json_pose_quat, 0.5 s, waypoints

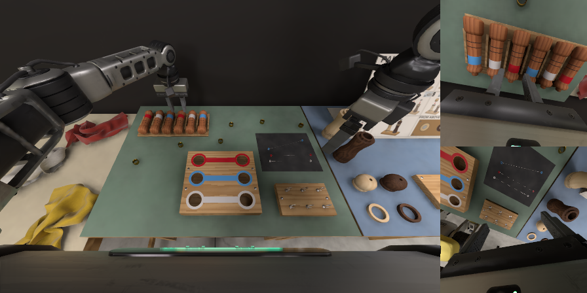R 339 -292 212, 0 0 -100, 65 -76 0, 110. L 592 174 77, 0 0 -100, 0 100 0, 39. Base. Head 0 55. Camera 112 0 485, 57 0 -82, 0 -100 0
{"right": {"position": [0.339, -0.292, 0.212], "rotation": [0.000, 0.939, 0.345, 0.000], "gripper": 0.110}, "left": {"position": [0.592, 0.174, 0.077], "rotation": [0.000, 0.001, 1.000, 0.000], "gripper": 0.039}, "base": [0.000, 0.000, 0.000], "head": [0.000, 0.959]}

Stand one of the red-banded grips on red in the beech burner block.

{"left": {"position": [0.592, 0.175, 0.031]}}
